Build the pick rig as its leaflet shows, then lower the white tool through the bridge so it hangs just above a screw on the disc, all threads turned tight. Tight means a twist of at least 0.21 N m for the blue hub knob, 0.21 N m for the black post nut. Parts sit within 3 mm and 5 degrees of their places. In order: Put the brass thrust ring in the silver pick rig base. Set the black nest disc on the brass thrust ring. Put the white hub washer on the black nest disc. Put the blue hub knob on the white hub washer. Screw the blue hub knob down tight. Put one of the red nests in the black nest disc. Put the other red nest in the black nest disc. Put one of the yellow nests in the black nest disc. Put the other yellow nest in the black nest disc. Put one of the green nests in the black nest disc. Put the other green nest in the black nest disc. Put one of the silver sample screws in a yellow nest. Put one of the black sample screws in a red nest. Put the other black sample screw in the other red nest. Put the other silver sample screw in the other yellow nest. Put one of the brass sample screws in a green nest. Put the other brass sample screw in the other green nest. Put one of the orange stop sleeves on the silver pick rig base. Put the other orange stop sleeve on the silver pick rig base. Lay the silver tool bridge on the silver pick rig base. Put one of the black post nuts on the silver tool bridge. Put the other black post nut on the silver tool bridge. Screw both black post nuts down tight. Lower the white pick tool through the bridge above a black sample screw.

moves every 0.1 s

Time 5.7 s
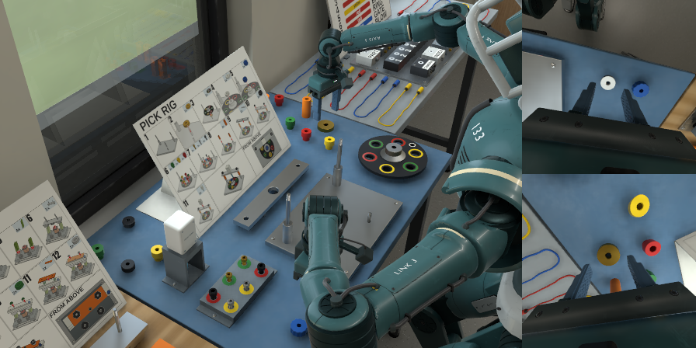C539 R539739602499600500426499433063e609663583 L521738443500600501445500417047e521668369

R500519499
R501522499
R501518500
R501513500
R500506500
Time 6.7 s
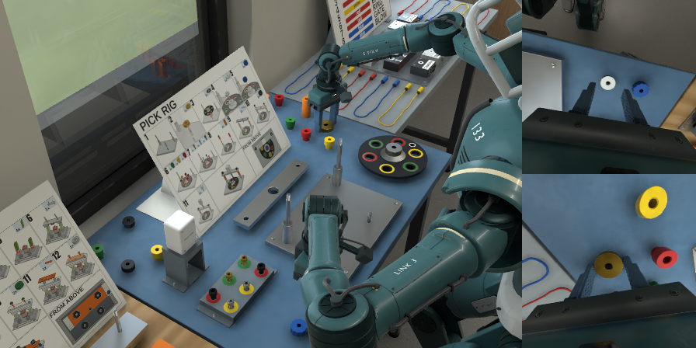C539 R540749602499600500426499433047e608668582 L521738443500600501445500417047e521668369

hold
hold
hold
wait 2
R500491498
R500482493
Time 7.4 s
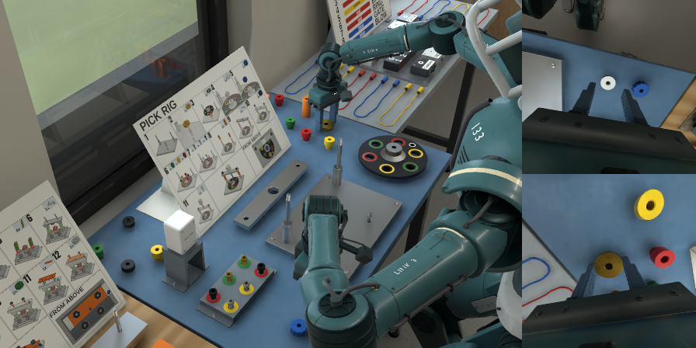C539 R540747602500600500426499433046e608667582 L521739443500600500445500417047e521668369

R499474481
R499470467e507476502
R499469459e505474500
R500470456e504477499
R500470454e502478497
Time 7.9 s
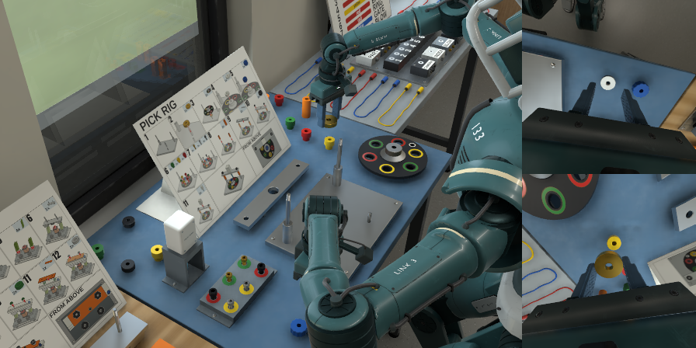C539 R539731582499600500426500433046e611656583 L521738443500600500445500417047e520668369

R500470455
R499469454
R499470454
R499469454
R500471455
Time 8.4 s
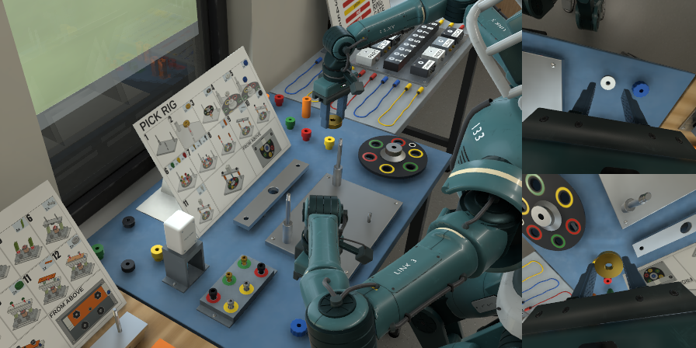C539 R539716560499600500426500433046e610645580 L521738443500600501445500417047e520668369

R500471455e491479487
R500473455
R499482452
R499493449
R499504448
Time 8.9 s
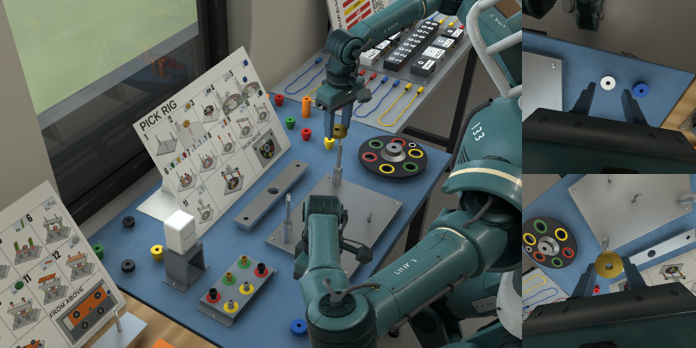C539 R538706535500600500426500433046e602637572 L521738443500600500445500417047e520668369

R499511449e476496478
R500521451
R500529457
R500533460
R499531462
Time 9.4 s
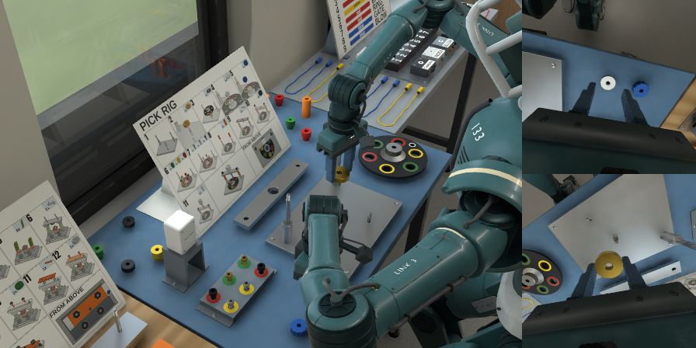C539 R538720508500600500426500433046e588639560 L521738443500600500445500417047e520668369

R499525473
R500519485
R500510495
R500504498
R500500500
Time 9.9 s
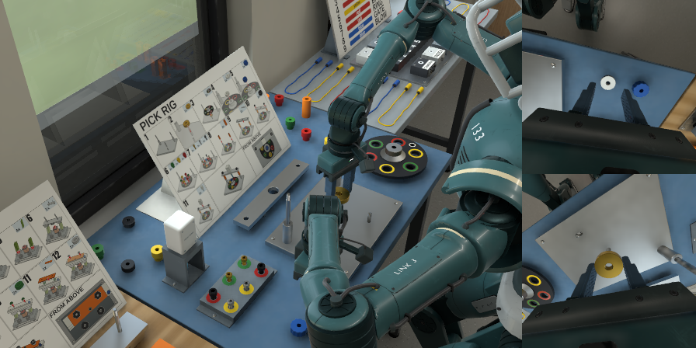C539 R538727502500600500426500433046e583644555 L521738443500600501445500417047e521668369

hold
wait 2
R500503501
R499506501
R499509501
R500510500
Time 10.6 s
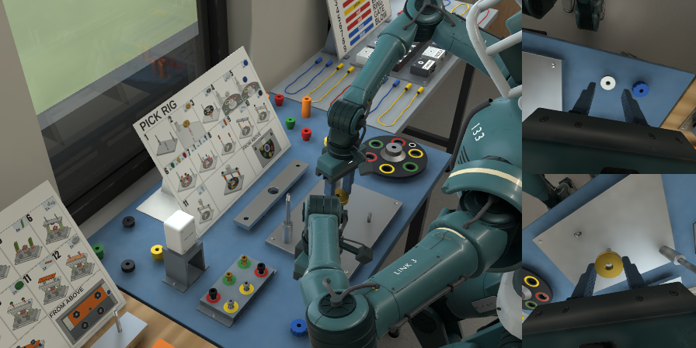C539 R537729502500600500426500433046e582645555 L521738443500600501445500417047e521668369

R501512499e497503497
R500513499
R500515500
R500517500
R500520500
